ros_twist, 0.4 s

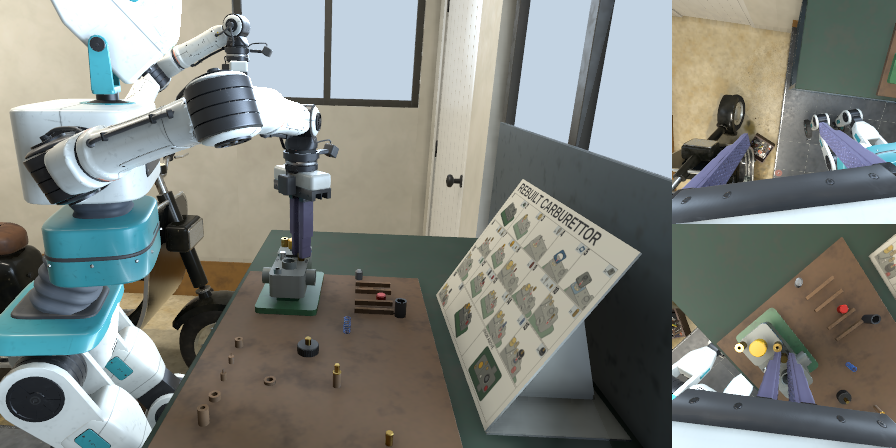R 435 -141 112, 0 0 -100, 46 -89 0, 13. L 336 414 318, 0 0 -100, 0 -100 0, 128. Base. Camera 293 -1062 455, 21 93 -29, 98 -22 2

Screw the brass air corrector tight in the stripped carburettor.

right_twist: {linear: {x: 0.000, y: 0.000, z: 0.000}, angular: {x: 0.00, y: 0.00, z: -0.06}}
right_gripper: {position: 0.028}
left_twist: {linear: {x: 0.000, y: 0.000, z: 0.000}, angular: {x: 0.00, y: 0.00, z: 0.00}}
left_gripper: {position: 0.128}
cmd_vel: {linear: {x: 0.000, y: 0.000}, angular: {z: 0.000}}
